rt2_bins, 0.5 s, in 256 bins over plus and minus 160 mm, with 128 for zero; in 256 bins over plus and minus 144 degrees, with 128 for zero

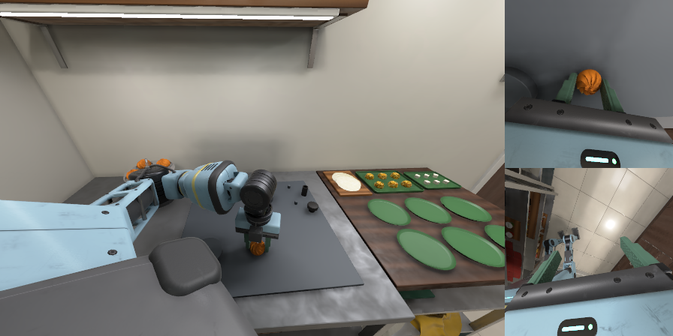R 314 -386 1153, 0 0 -100, 0 -100 0, 110. L 389 282 864, 0 0 -100, 61 -79 0, 44. Base. Head 49 32. Camera 181 67 1311, 56 64 -52, 75 -66 0

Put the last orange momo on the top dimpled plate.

0 128 128 128 128 128 128 0 127 132 145 128 128 128 156 128 128 128 128 128
